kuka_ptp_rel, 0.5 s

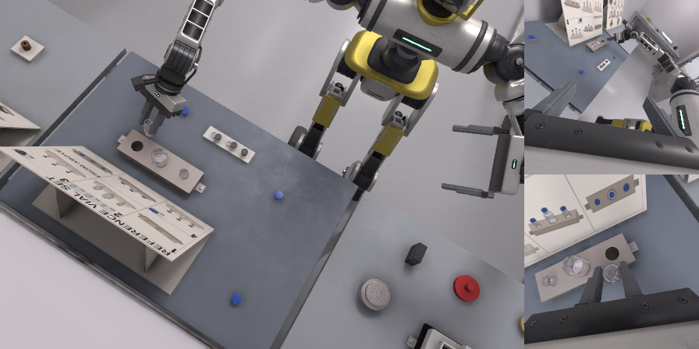R joints 54 77 -55 90 -116 58 34, 526 -516 87, 56 -18 -81, -31 -95 -1, 28. L joints 58 48 -14 110 -62 88 0, 392 150 340, 8 -89 -45, -89 -26 36, 110. Torso joints 385. Base. Camera 920 -131 1088, -38 -6 -92, -43 89 12

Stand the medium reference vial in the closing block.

R: PTP_REL {A1 1.81, A2 -3.43, A3 -0.92, A4 -5.06, A5 -0.94, A6 -0.04, A7 -1.82}
R: GRIP(20.6)
L: PTP_REL {A1 0.12, A2 -0.10, A3 -0.13, A4 -0.15, A5 -0.08, A6 0.03, A7 -0.02}
